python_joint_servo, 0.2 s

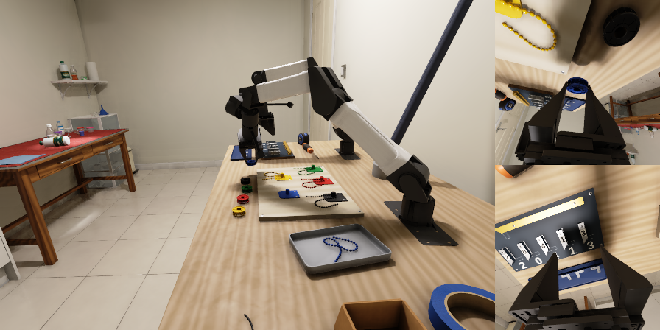R joints -1 29 71 85 87 0, 397 -297 916, -7 5 -100, 2 100 5, 75. L joints 35 50 50 59 70 -40, 480 -29 857, 10 -48 -87, 98 20 0, 35. Camera 386 863 1127, 12 -95 -30, -99 -10 -5
right.servo_j([-0.016, 0.500, 1.232, 1.479, 1.520, -0.002])
right.gripper.move(0.075)
left.servo_j([0.604, 0.864, 0.869, 1.022, 1.220, -0.698])
left.gripper.move(0.035)

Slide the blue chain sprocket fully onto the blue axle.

left.servo_j([0.580, 0.730, 1.078, 0.944, 1.219, -0.705])
left.gripper.move(0.025)
